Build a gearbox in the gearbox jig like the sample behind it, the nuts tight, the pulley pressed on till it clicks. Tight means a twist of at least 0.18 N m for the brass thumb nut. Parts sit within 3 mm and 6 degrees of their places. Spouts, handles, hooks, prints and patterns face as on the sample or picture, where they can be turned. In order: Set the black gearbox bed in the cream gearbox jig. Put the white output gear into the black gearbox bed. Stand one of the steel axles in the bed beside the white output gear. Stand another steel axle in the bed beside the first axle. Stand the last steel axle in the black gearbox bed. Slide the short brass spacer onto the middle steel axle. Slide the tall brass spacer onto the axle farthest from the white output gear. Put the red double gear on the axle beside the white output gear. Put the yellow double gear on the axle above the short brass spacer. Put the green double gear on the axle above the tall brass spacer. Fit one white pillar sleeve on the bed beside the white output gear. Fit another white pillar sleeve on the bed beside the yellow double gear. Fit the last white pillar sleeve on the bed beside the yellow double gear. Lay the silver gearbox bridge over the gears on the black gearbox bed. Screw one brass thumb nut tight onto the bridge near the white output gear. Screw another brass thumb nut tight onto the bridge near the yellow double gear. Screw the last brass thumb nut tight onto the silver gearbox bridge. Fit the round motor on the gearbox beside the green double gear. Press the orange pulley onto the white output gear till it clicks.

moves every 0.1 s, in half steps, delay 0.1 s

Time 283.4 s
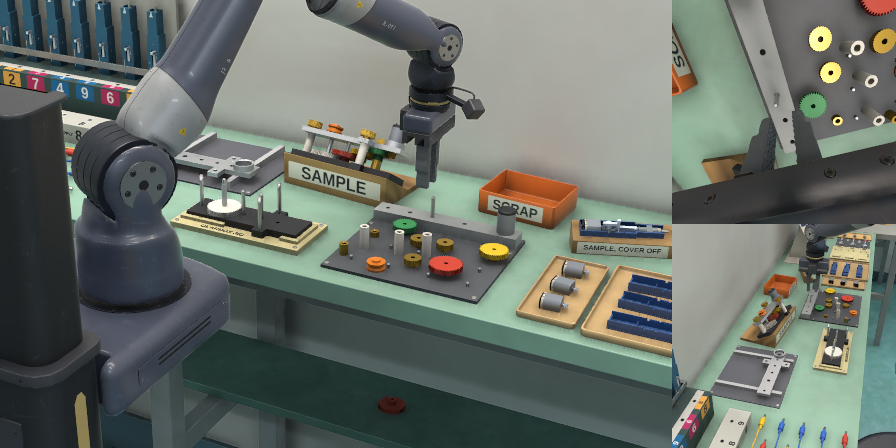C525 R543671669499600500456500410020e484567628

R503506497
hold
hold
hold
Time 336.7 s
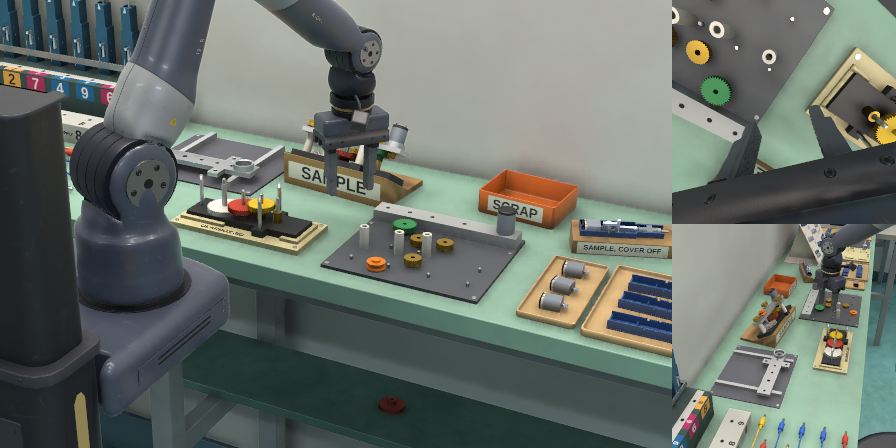C525 R513672664500600500406500465053e466555622

R589534490500560500500
R573534493500550500500
R552530494499538498500
R528522497501522498500
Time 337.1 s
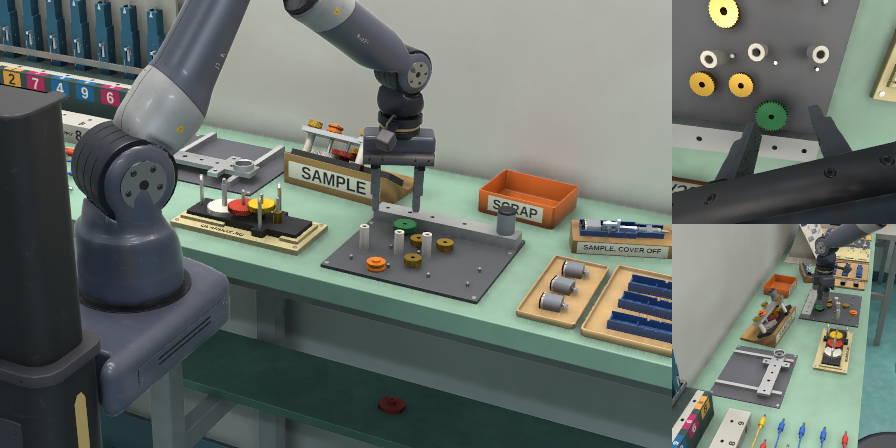C525 R530679662499600500400499505053e479563626

R512514499
R504506499
hold
hold
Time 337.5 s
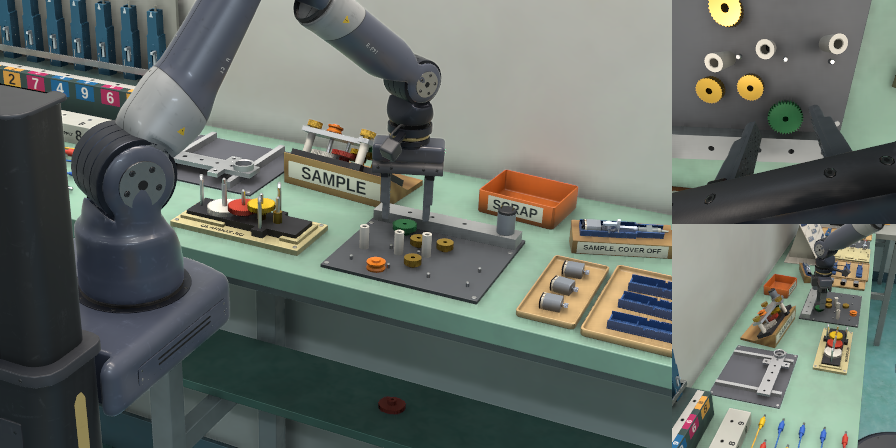C525 R533682662500600501401500512053e483565627

hold
hold
hold
R496498499
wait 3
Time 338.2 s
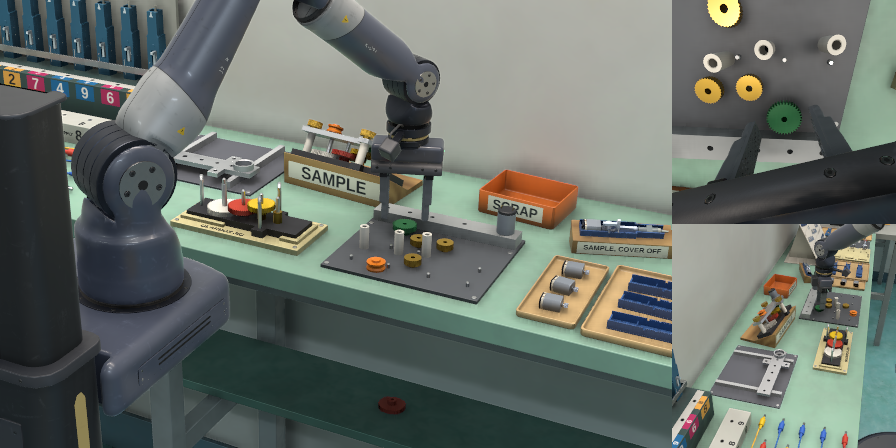C525 R533682662500600501401500511053e483565627

R499506498
R499514498498500501500
R499520498
R500522500
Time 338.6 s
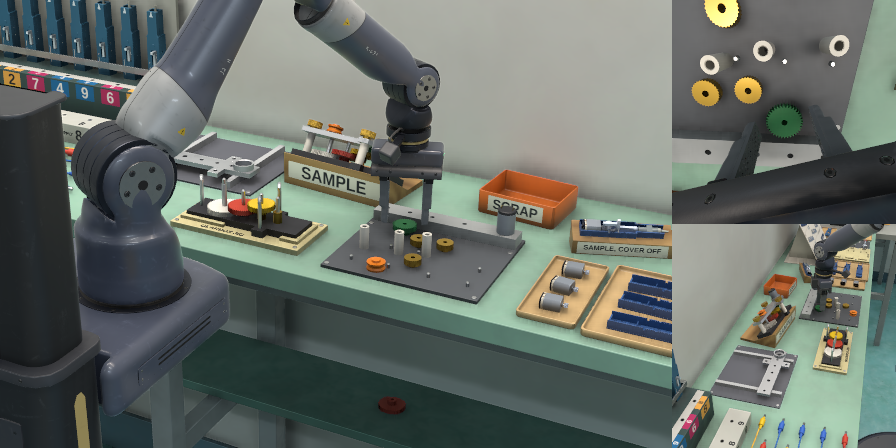C525 R533684662499600500401499511053e483566628

R500516500
hold
R498500499
R498500499500500500460
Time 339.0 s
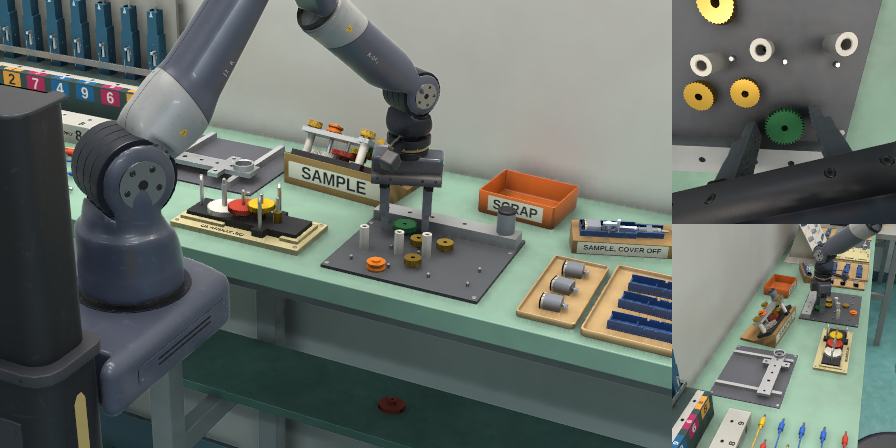C525 R533687662499600500401499511053e485568629

R499500498500500500460
R499498498500500500460
R499498498500500500461
hold
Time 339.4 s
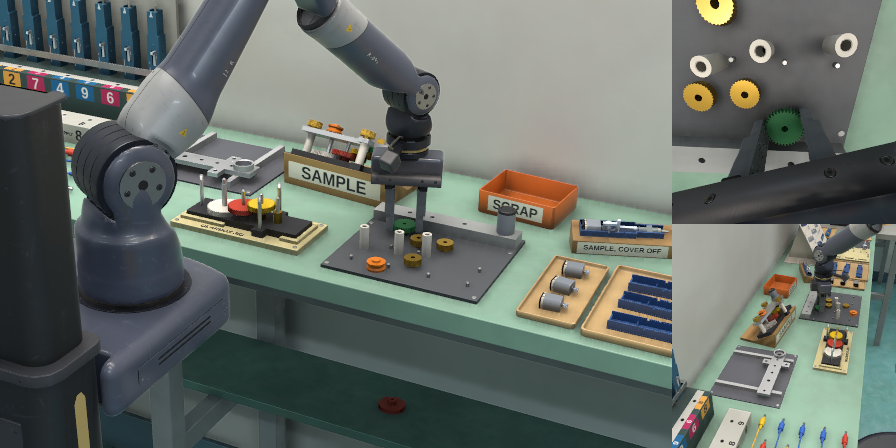C525 R533687662499600500401499511035e485568629

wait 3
R487486499502484499500
R471472500502466499500
R446460498500452500500
R427458497500444500500
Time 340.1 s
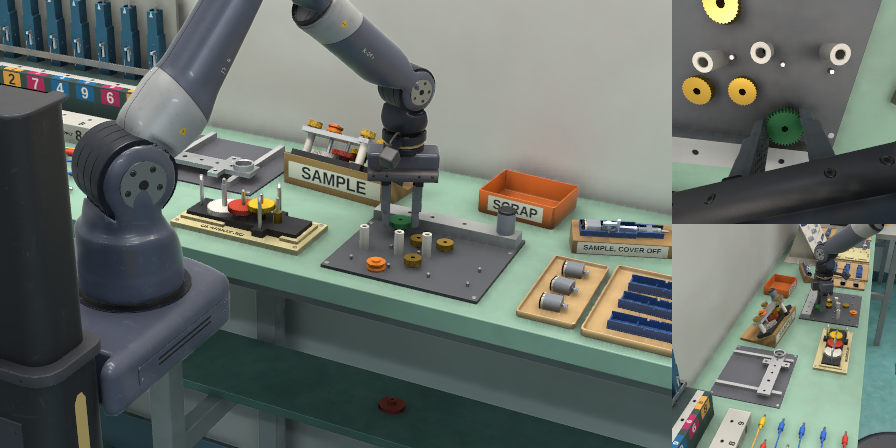C525 R530684662500600501400500499035e482565628

R417458498500438500500
R415460498500436500500
R417466498501438502500
R416468496501440502500
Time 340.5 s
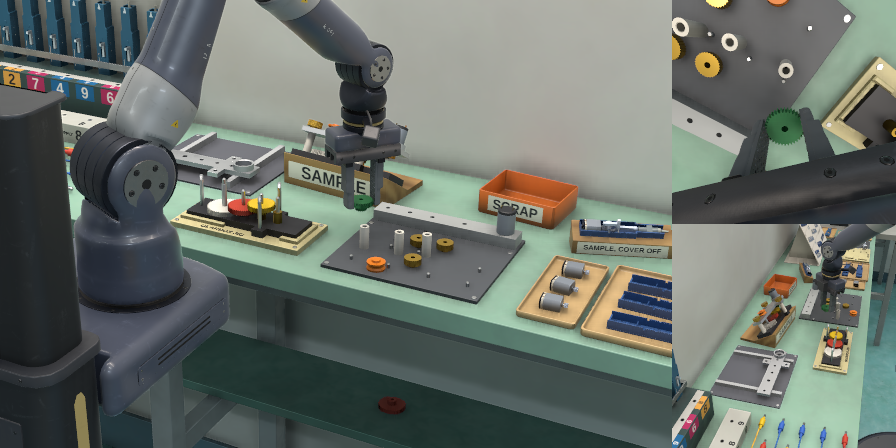C525 R513675662501600500411501455035e468556623

R414470496500440500500
R417474498500440500500
R427484499499450502500
R444492499499462502500
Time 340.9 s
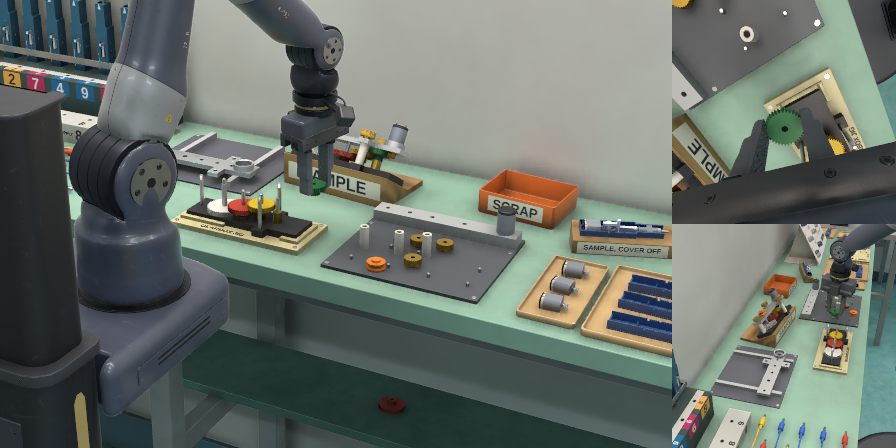C525 R495669661501600501440501420035e455550617

R466500499501478502500
R483504498
hold
R500502500
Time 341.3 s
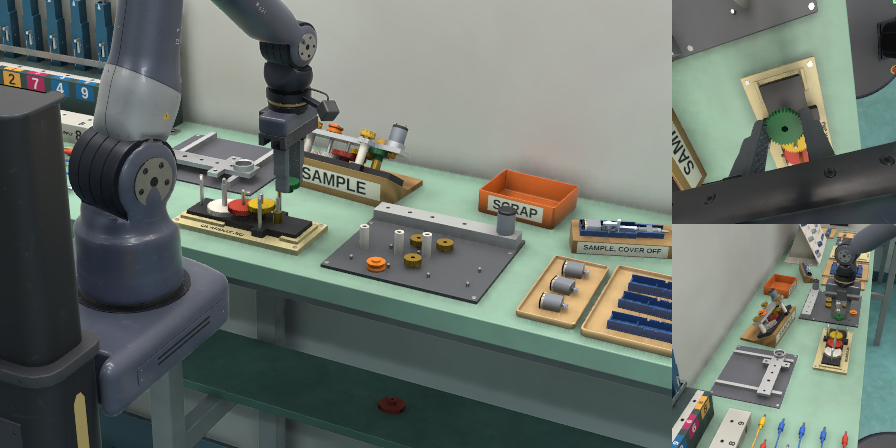C525 R486669661500600501456500410035e451548615

hold
R500500500
hold
R496500501
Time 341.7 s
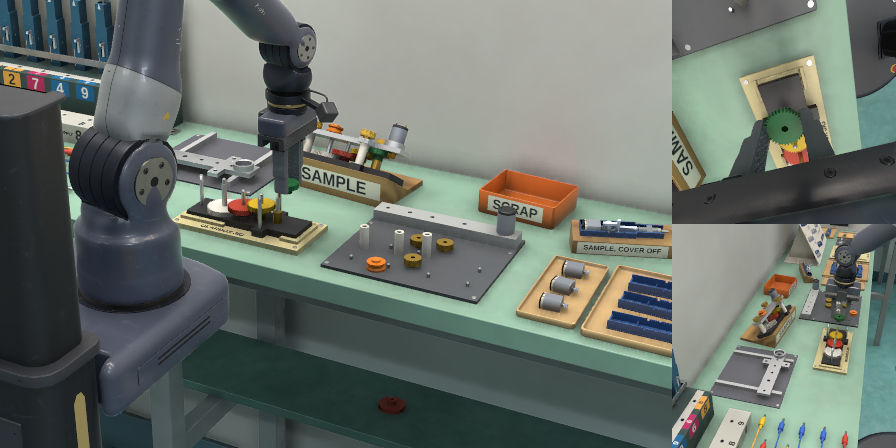C525 R486669661499600501456500410035e451549615

R492500502
R490500503
R491502505
R491504505
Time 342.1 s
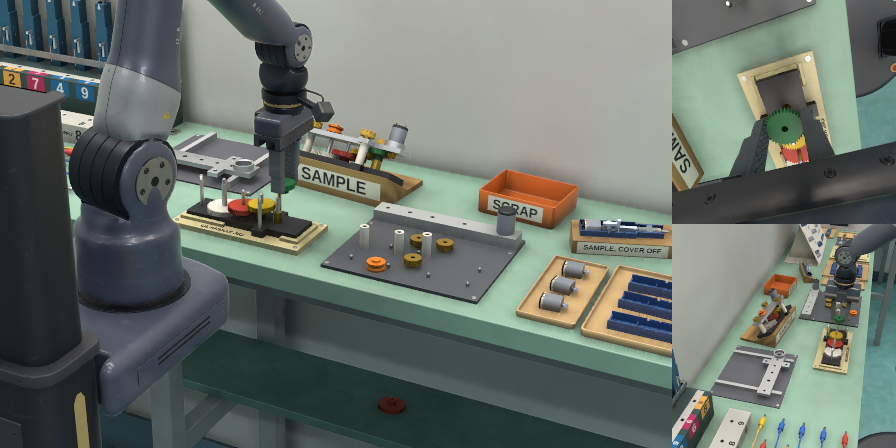C525 R484669662500600501456500410035e450548615

R490506503
R490506503
R492506502
R498506501
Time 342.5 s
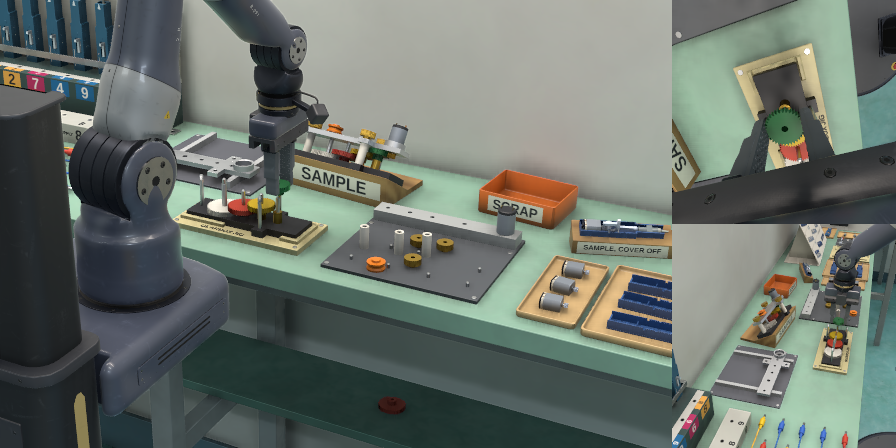C525 R482671663500600501456500410035e450549616

R500506500
R500506500
R499508498
R501510498
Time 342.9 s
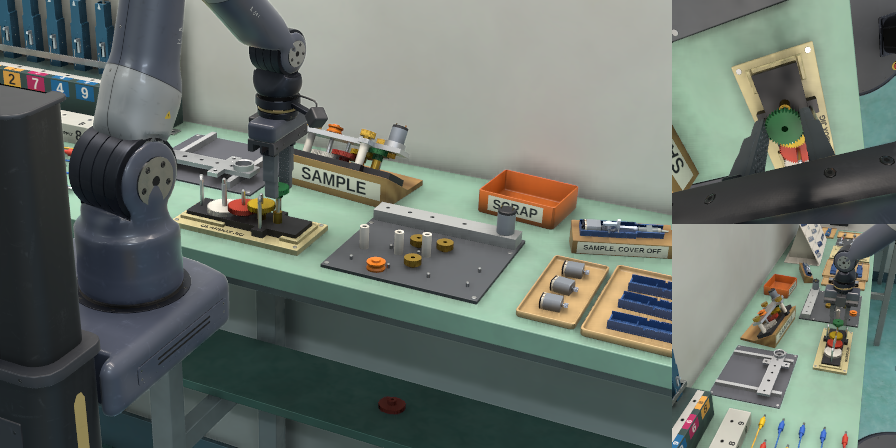C525 R482672663499600501456500410035e451549618

R499510498
R500510500
R500510500
R500510500
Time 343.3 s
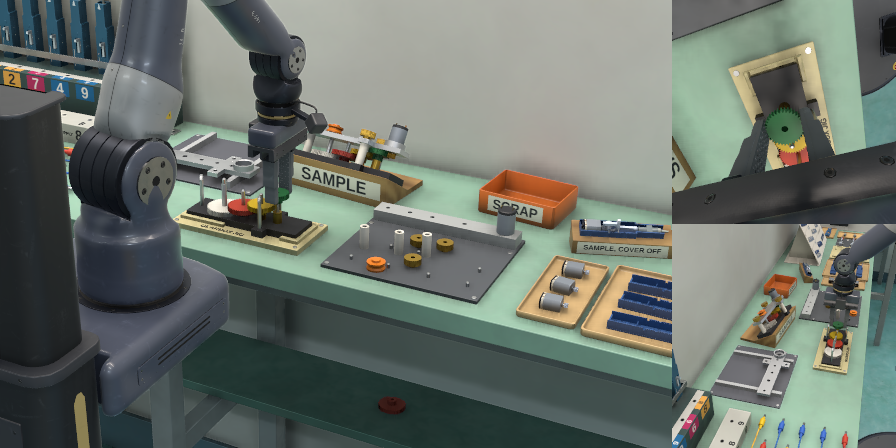C525 R482675663499600501456500410035e452550619

R499512498
R499512498
R499510498
R500508500
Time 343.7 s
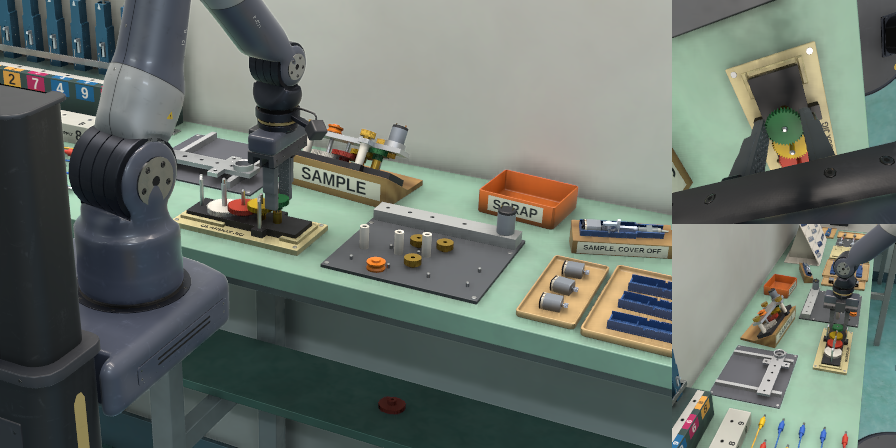C525 R482677663500600501456500410035e453551621

R500508500
hold
hold
R499500498500500500512
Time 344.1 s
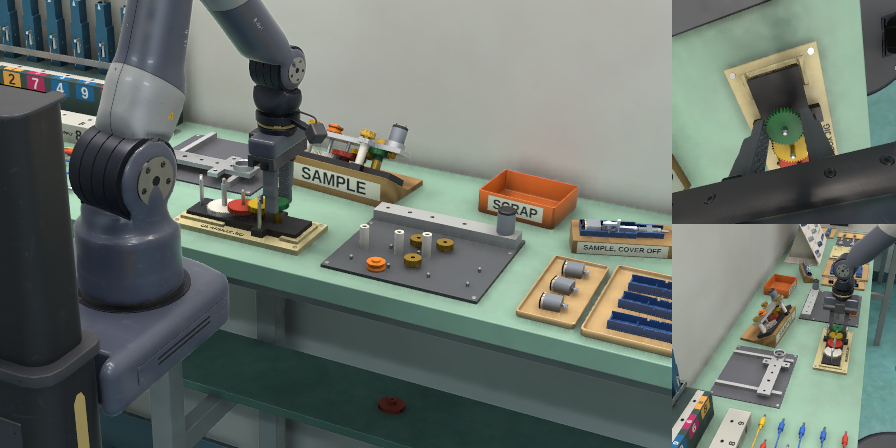C525 R482678663500600501456500410035e454551622

hold
hold
R502500499
hold
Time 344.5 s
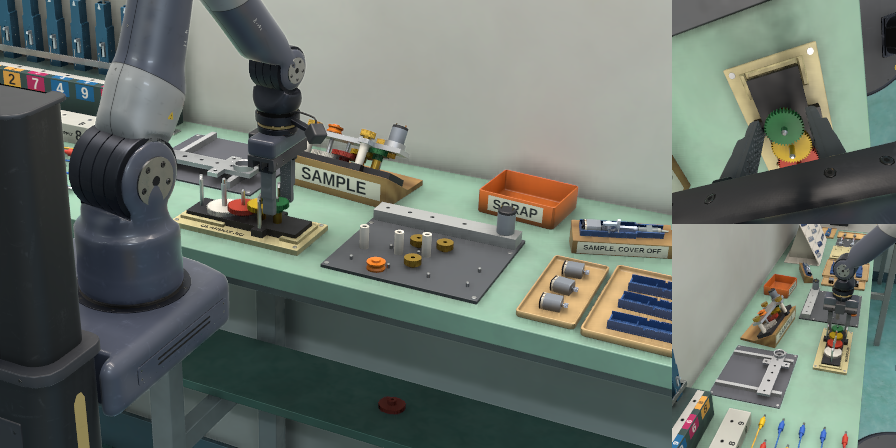C525 R482678663500600500456500410047e454551622

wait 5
R501500498
hold
hold
R507484496
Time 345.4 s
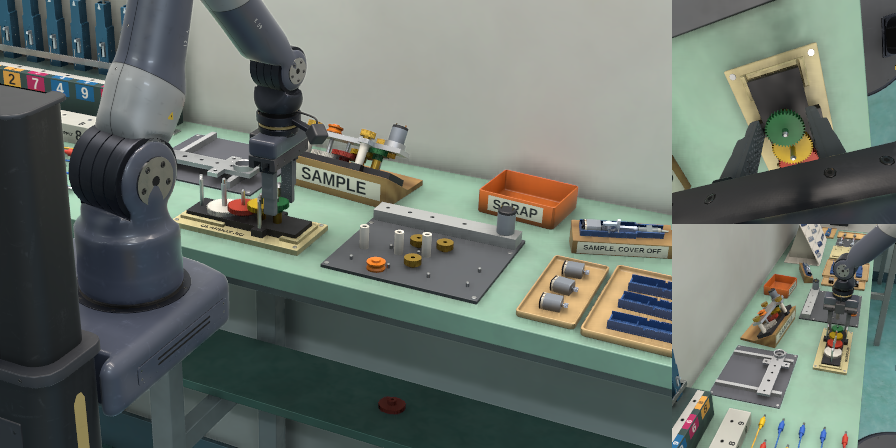C525 R482679663500600501456500410047e454551622

R520468490
R545466482
R567474473500500500482
R580488468
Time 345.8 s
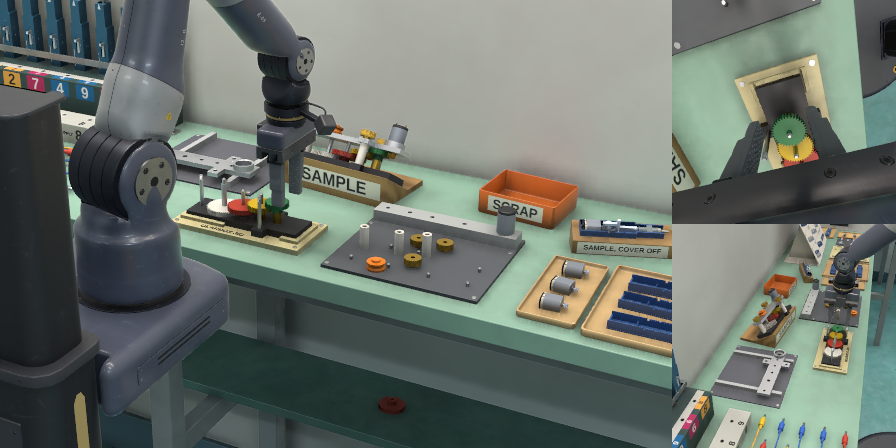C525 R487673661500600501456501410047e454550618

R582498465
R580508466
R578512468
R567518473
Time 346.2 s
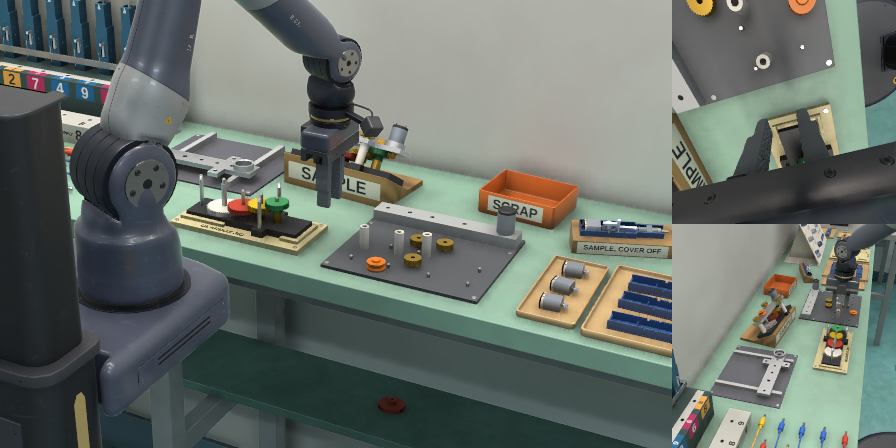C525 R505673654499600501456500410029e462552617

R550518478
R530516488
R513510494
R503506497
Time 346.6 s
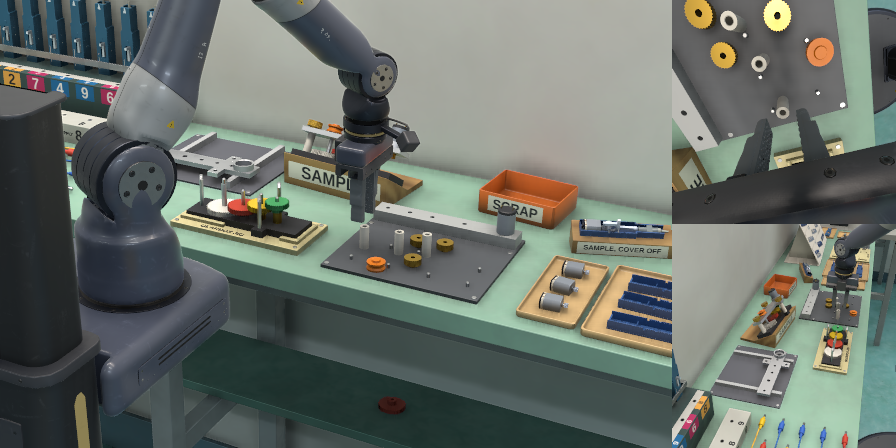C525 R516676650499600501456500410029e470555618

hold
hold
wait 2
R498506501
R498514501
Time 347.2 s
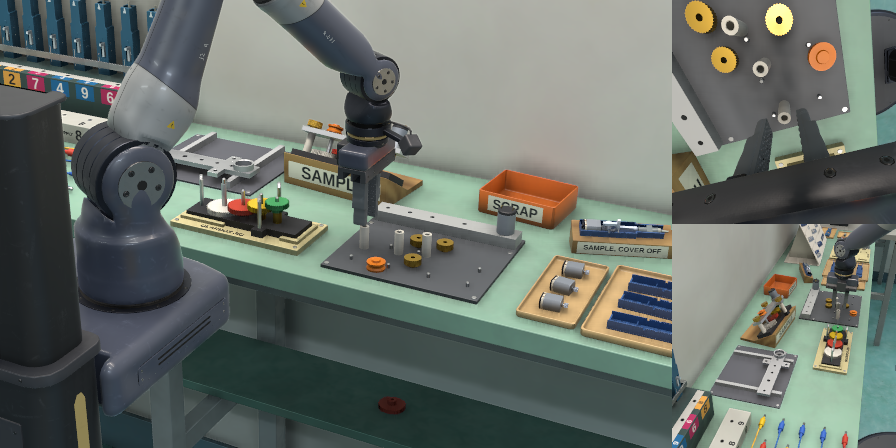C525 R517677649500600501456500410029e470555618

R500522500
R500524500
R499518498
R499508498
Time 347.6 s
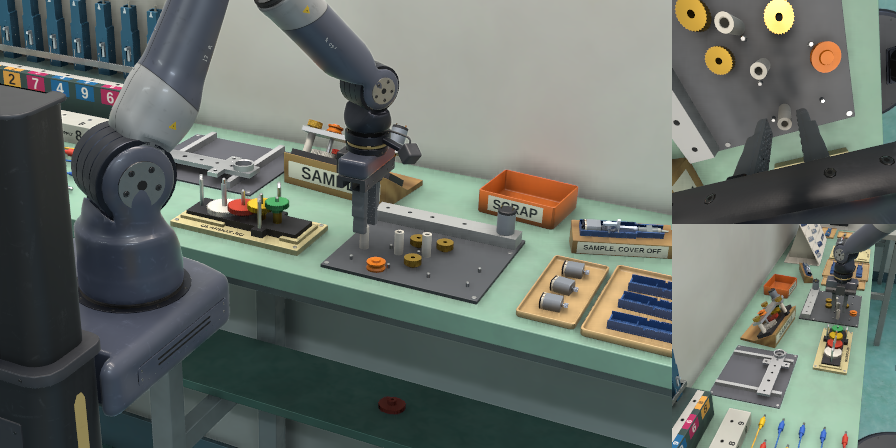C525 R517681649500600501456500410029e473557620

hold
hold
R500500500500500500471
hold
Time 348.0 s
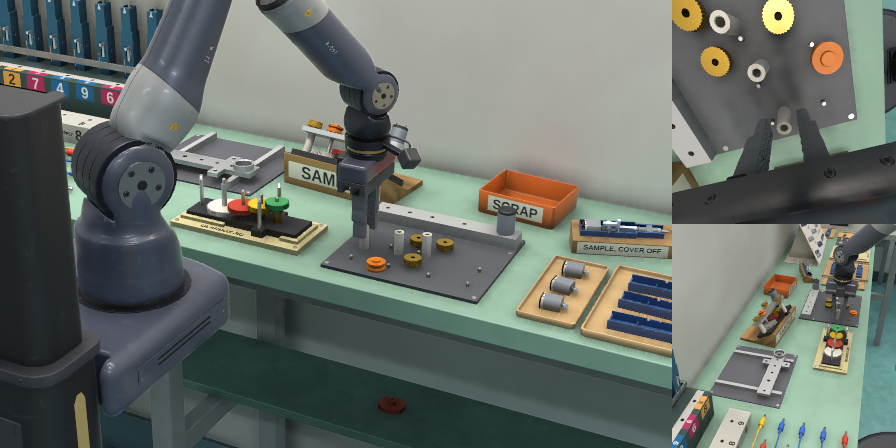C525 R517683649500600501456500410029e474557620

hold
hold
hold
hold
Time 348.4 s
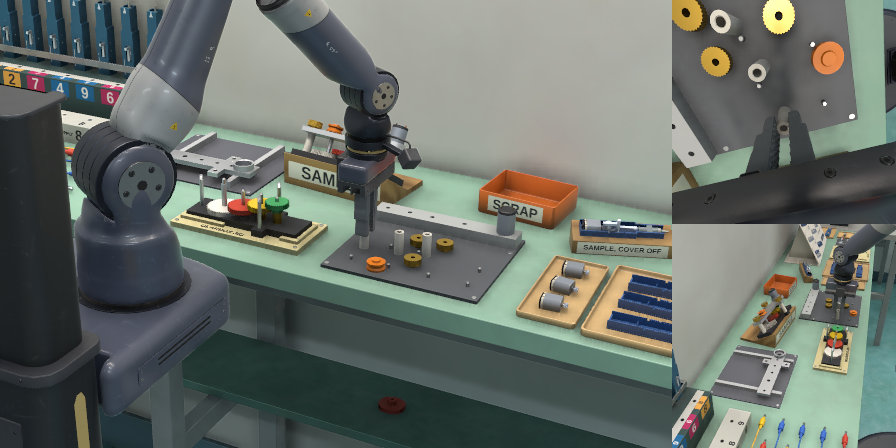C525 R517683649500600501456500410013e474557620

R490480503
R477460508
R453450519
R433448529
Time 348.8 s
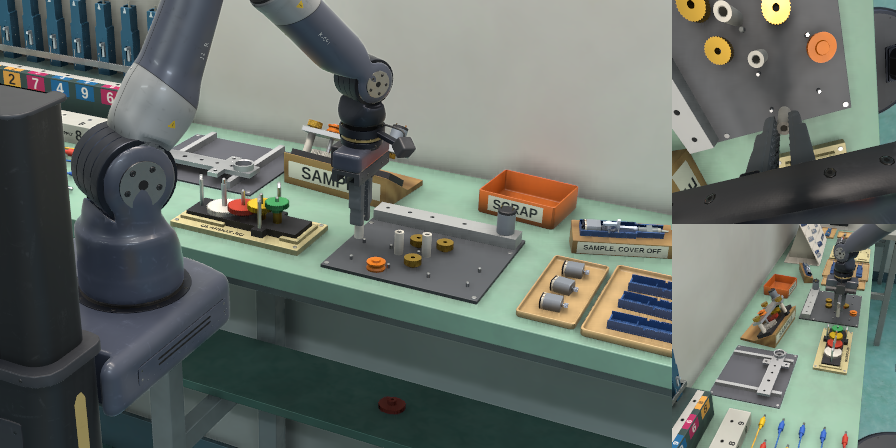C525 R513677651500600501456500410013e470555619

R420452534500500500500
R417458537
R413464538
R415470538
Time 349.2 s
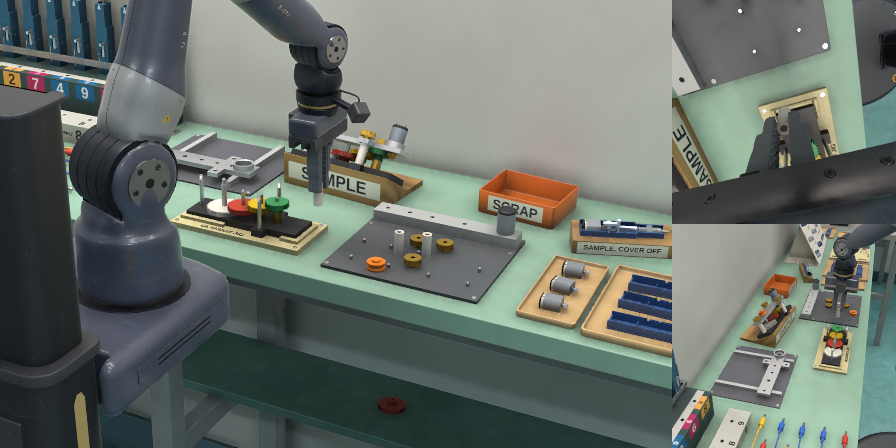C525 R496667659500600500456501410013e456550616

R413472538
R409474539
R409478539
R412482541
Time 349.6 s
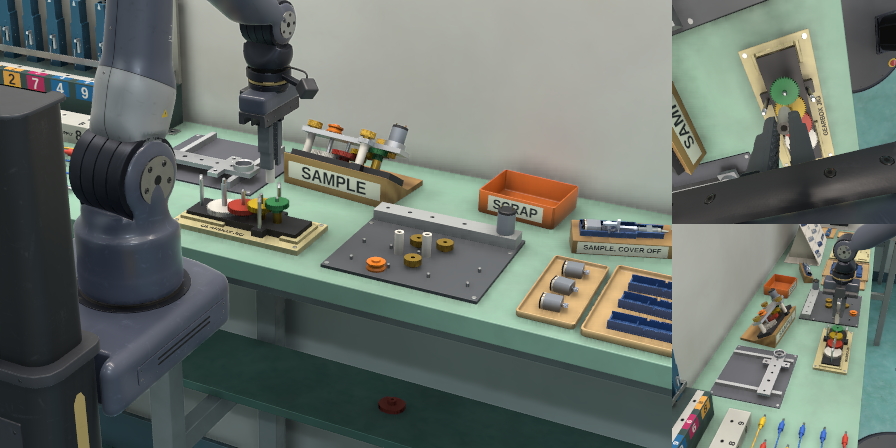C525 R476661667500600500456500410013e446547612

R410488541
R412494541
R426502534
R445510525
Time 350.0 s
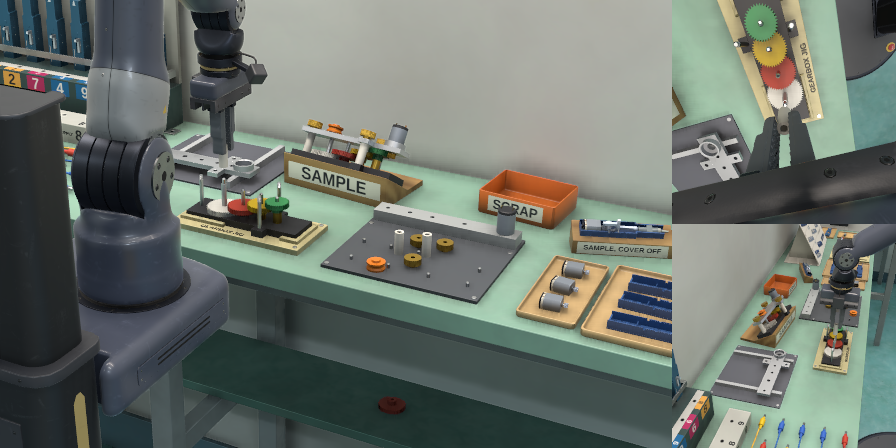C525 R457659675500600500456500410013e440547612

R469514515
R487512506
R496506501
hold
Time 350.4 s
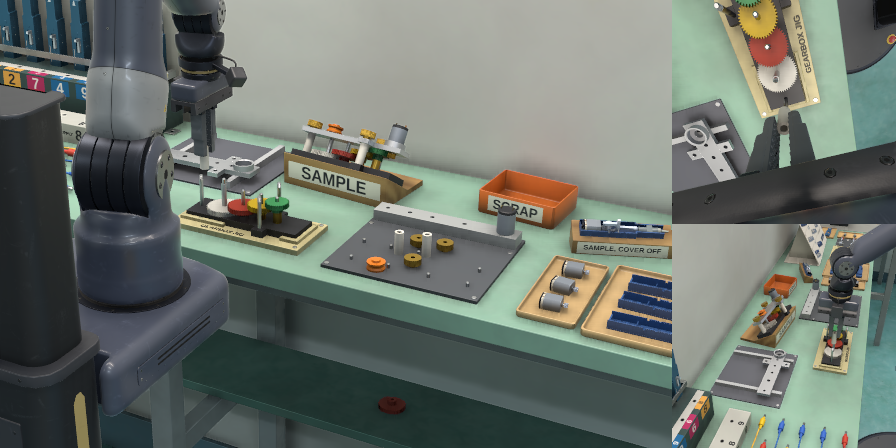C525 R451662678500600500456500410013e439547616

hold
R502500499
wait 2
R500502500
R496504501
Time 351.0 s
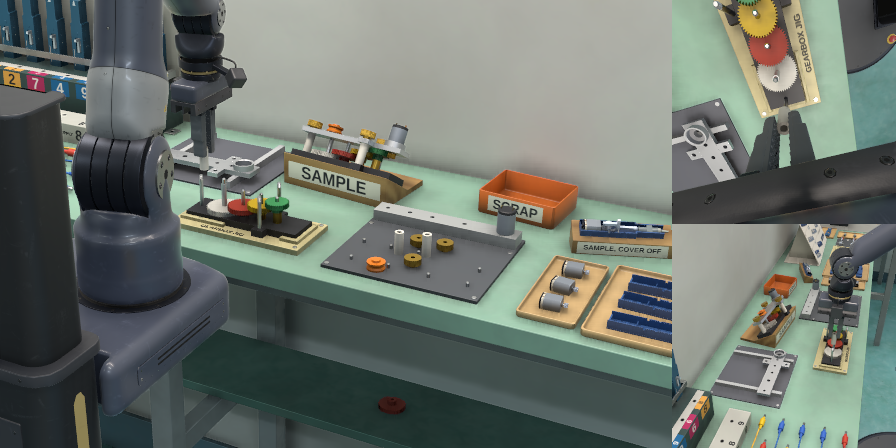C525 R451662678500600500456500410013e439547616

R492506502
R492508502
R496508501
R500506500
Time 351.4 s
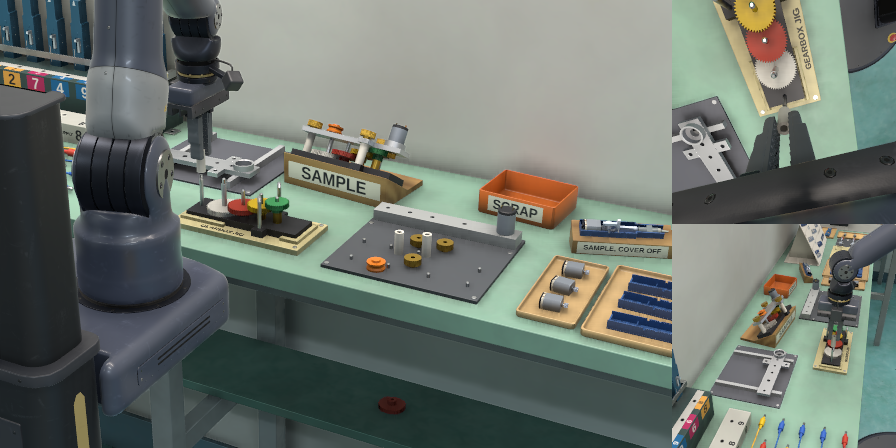C525 R449664679500600500456500410013e439548617

R502506499
R502506499
R501508498
R499510498
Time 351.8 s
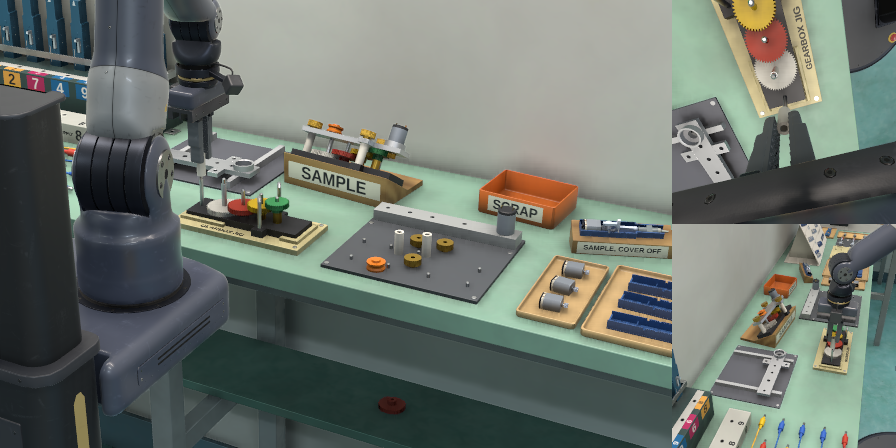C525 R449665679500600500456500410013e439548619

R500512500
R500510500
R501510498
R502512499
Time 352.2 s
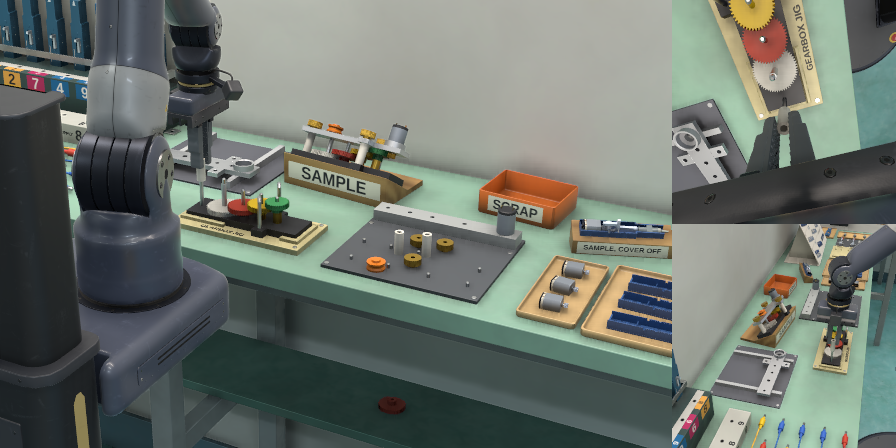C525 R449668679500600500456500410013e439548620

R502512499
R500510500
R500510500
R502510499
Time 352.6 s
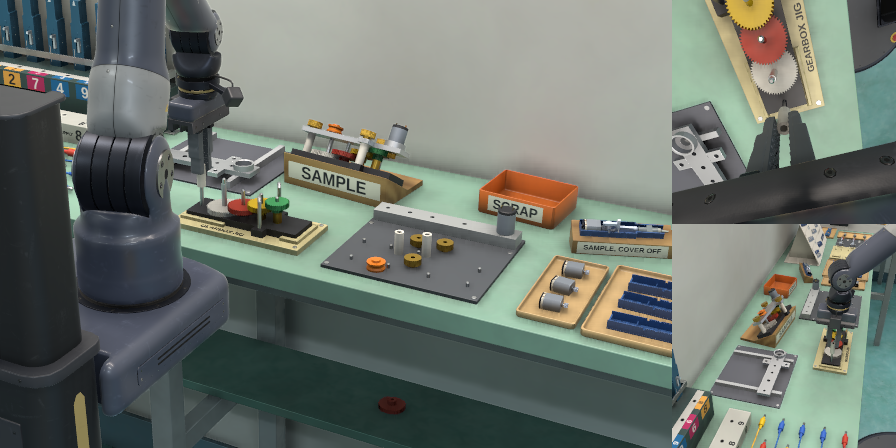C525 R449670679500600500456500410013e440549622

R502510499
R500510500
R500512500
R502512499
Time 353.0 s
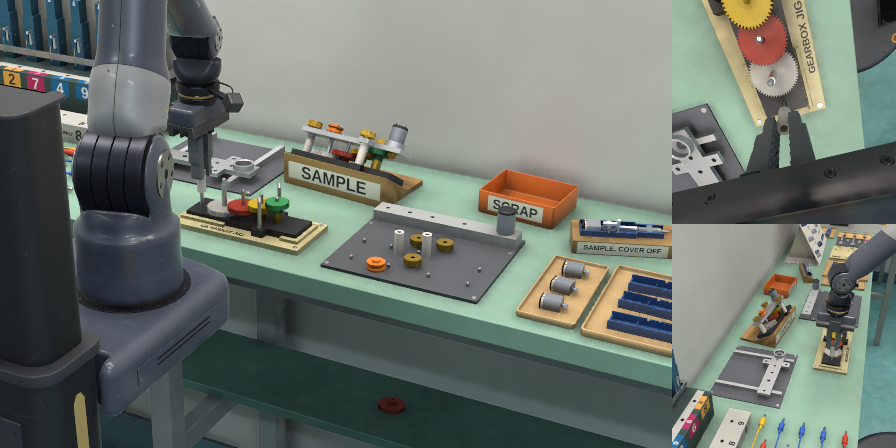C525 R449673679500600500456500410013e440550624

R502510499
R500510500
R500512500
R502512499
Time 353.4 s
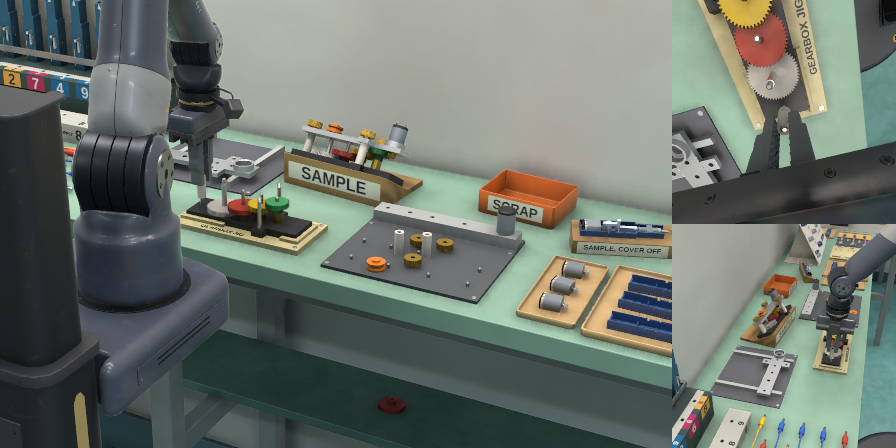C525 R449675679500600500456500410013e441550626

R502510499
R500510500
R500510500
R502508499
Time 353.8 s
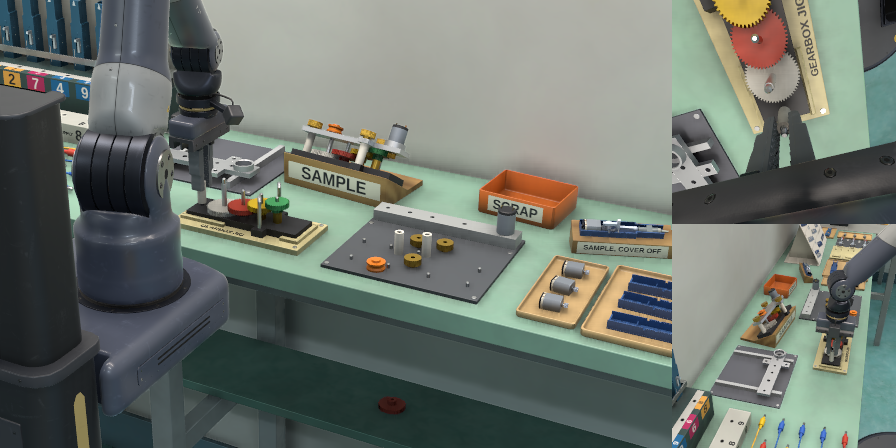C525 R449678679500600500455500410013e441551629

R502506499
hold
R500500500
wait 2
R500500500500500500510
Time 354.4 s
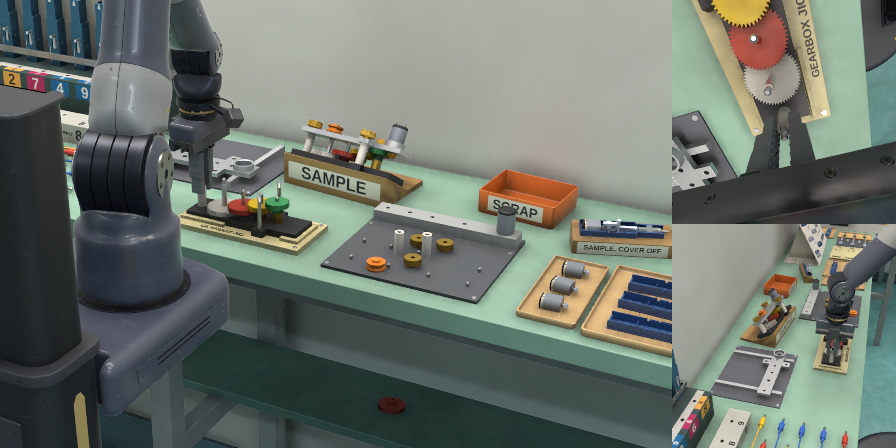C525 R449679679500600500455500410013e441552630

hold
hold
hold
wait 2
R501476498
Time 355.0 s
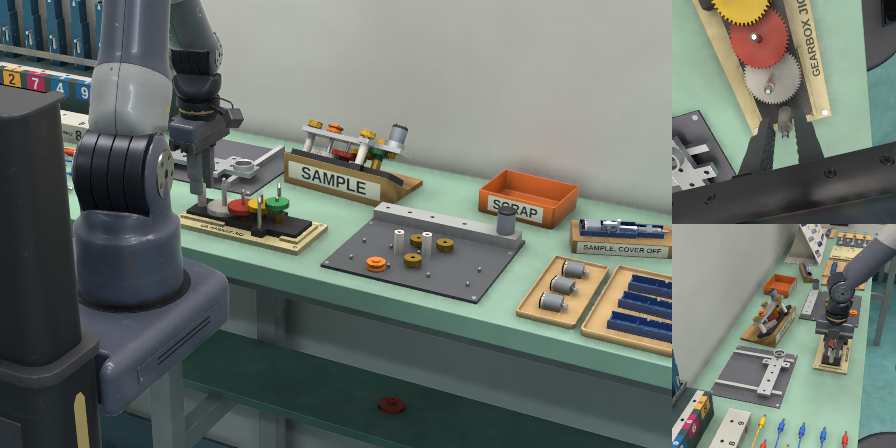C525 R449679679500600500455500410023e441552630

R507452496
R535440484500492500500
R567442471500484500500
R587460462500476500500
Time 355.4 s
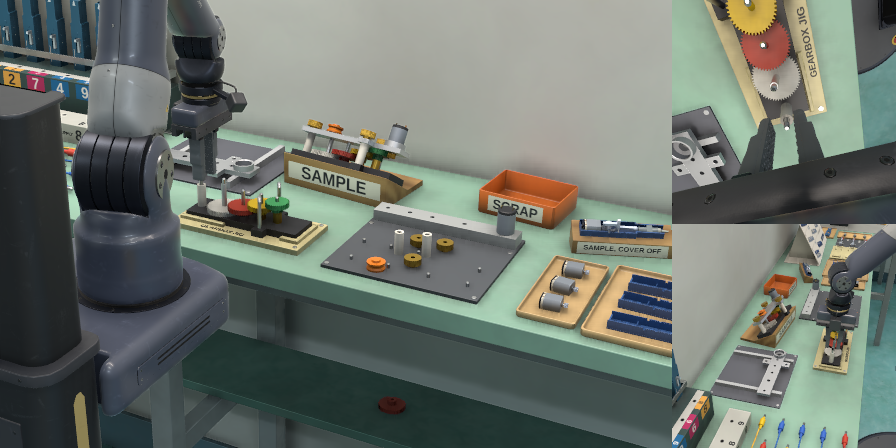C525 R452670678500600500458500409023e441549622

R596478457500470500506
R599492454499468498500
R601500454499468498500
R602506456500468500500
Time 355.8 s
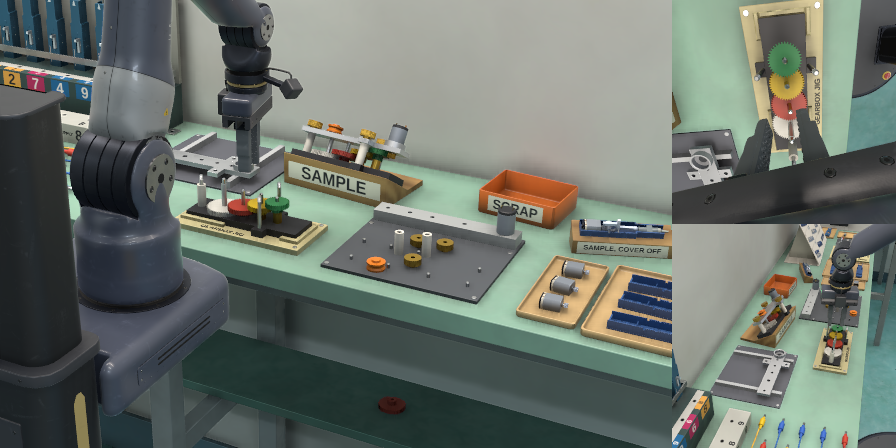C525 R472664669500600501477501403029e445547614

R604510455500466500500
R602512456499466498500
R600516456498468499500
R600518456499468498500
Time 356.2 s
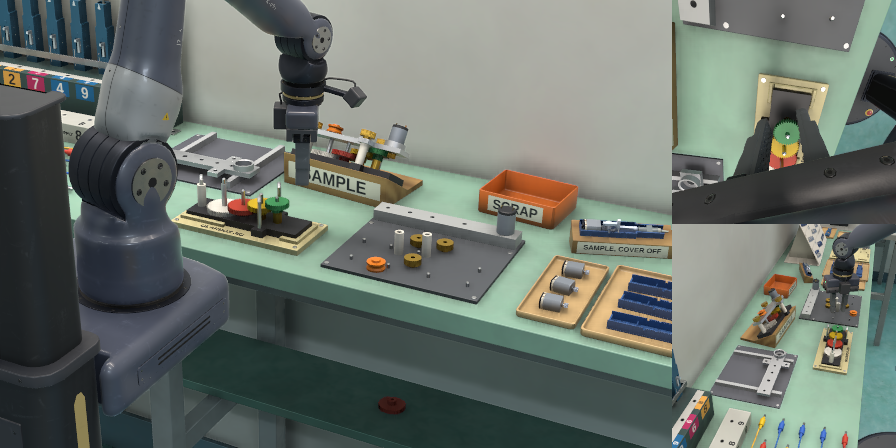C525 R494666660499600501502501400029e453549615

R602522456499468498500
R598526457499468498500
R595528460499468498500
R580528466499472498500
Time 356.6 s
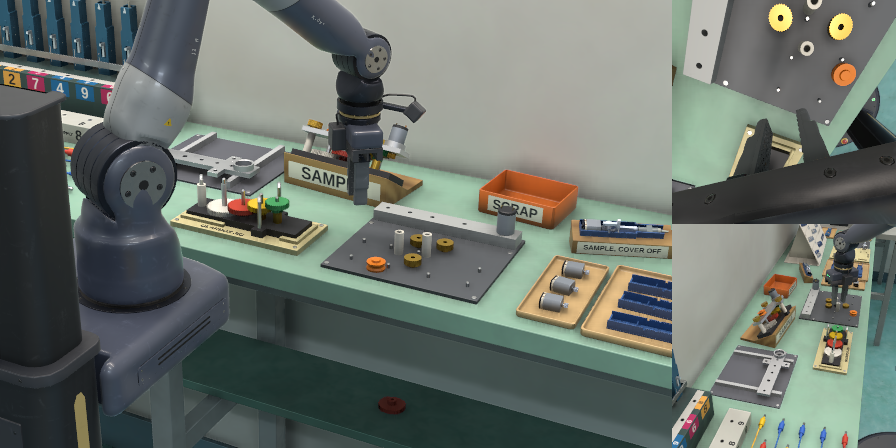C525 R516670651499600501525501403029e466553616

R557526474499480498500
R537522484499488498500
R517514493
R503508497
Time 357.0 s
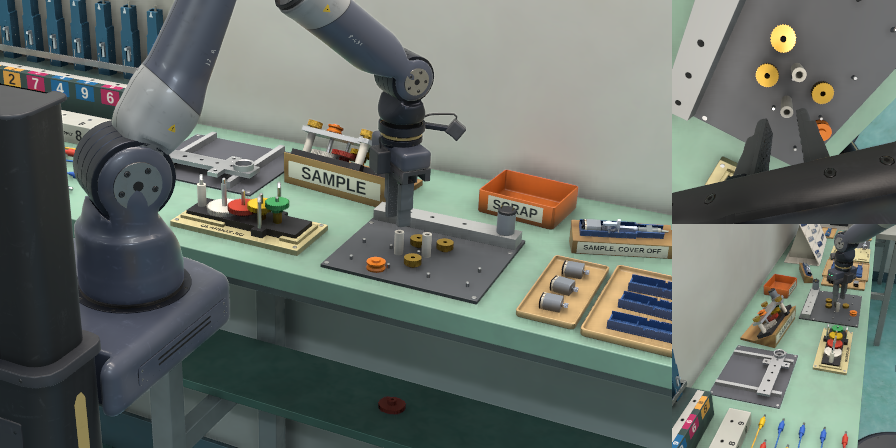C525 R530676645500600501540501408029e477558617

hold
hold
hold
R500506500
R500514500
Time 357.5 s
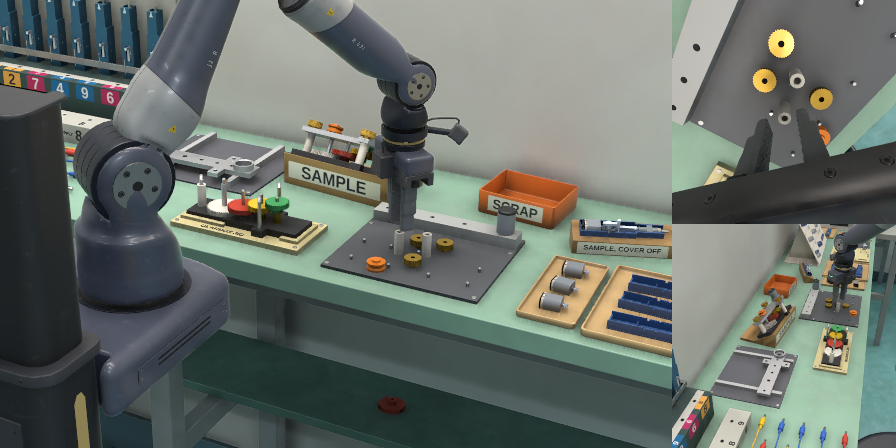C525 R530677645500600501540501408029e478558617

R500522500
R498524499
R499516498
R500508500
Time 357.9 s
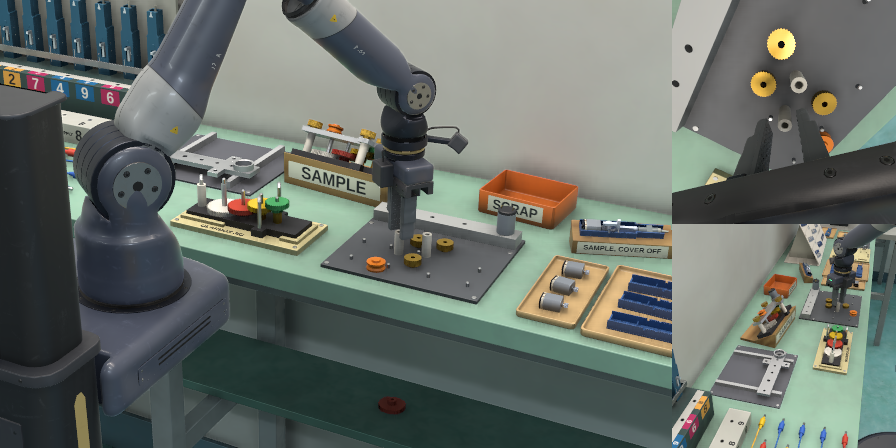C525 R530681645500600501540501408029e480560618

hold
hold
R499498498500500500471
hold
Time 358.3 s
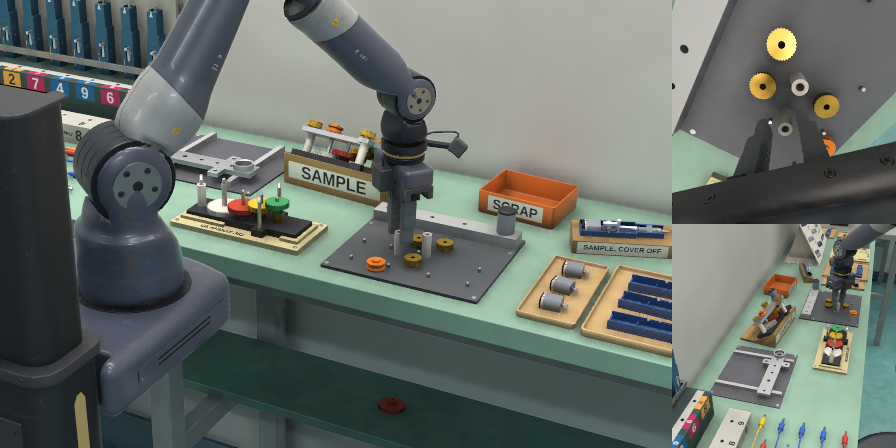C525 R531683645500600501540501408029e481561619

hold
hold
hold
hold
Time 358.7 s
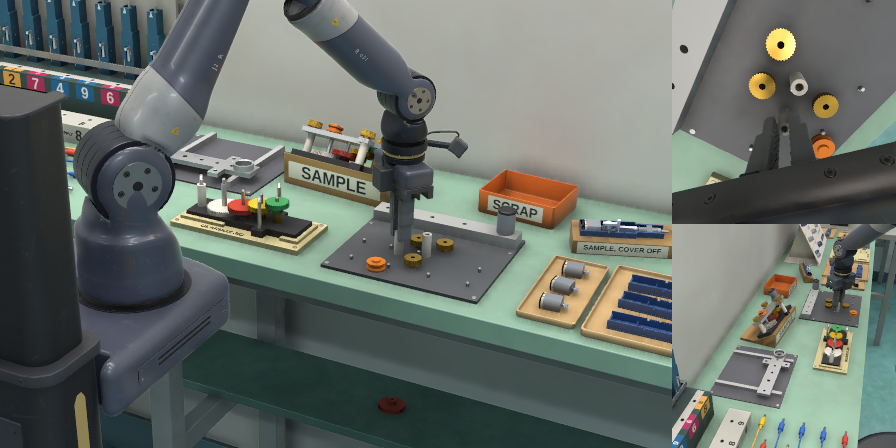C525 R531682645500600501540501408013e481561618

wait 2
R487482506500492500500
R473462516500482500500
R450450530500472500500
R429448544500466500500
